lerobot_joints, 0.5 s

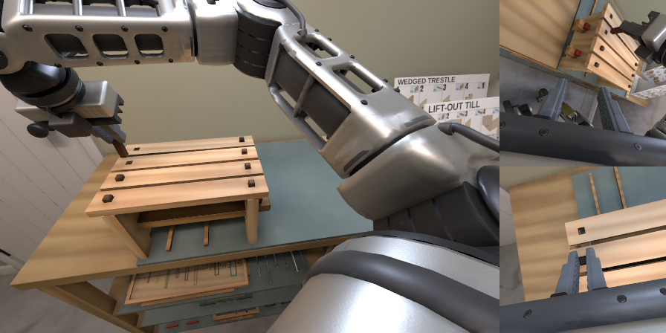R joints 110 14 -95 86 80 -99 101, 525 -66 266, 42 -27 -86, -54 -84 0, 11. L joints 97 61 -71 103 -56 77 -149, 436 162 326, 13 -68 -72, -33 -72 62, 44. Torso joints 457. Base. Camera 104 -56 460, 57 -51 -64, -66 -75 0
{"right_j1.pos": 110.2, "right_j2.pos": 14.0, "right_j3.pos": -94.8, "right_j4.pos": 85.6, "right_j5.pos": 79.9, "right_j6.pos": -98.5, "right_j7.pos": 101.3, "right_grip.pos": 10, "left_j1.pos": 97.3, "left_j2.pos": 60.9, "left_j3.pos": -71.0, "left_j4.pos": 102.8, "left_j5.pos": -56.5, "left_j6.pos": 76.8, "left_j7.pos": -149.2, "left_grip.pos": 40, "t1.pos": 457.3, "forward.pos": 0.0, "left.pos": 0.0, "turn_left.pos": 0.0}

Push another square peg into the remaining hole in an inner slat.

{"right_j1.pos": 107.7, "right_j2.pos": 15.6, "right_j3.pos": -97.5, "right_j4.pos": 89.3, "right_j5.pos": 77.3, "right_j6.pos": -94.5, "right_j7.pos": 105.1, "right_grip.pos": 0, "left_j1.pos": 97.3, "left_j2.pos": 60.9, "left_j3.pos": -71.0, "left_j4.pos": 102.9, "left_j5.pos": -56.5, "left_j6.pos": 76.8, "left_j7.pos": -149.3, "left_grip.pos": 40, "t1.pos": 457.6, "forward.pos": 0.0, "left.pos": -0.1, "turn_left.pos": 0.0}
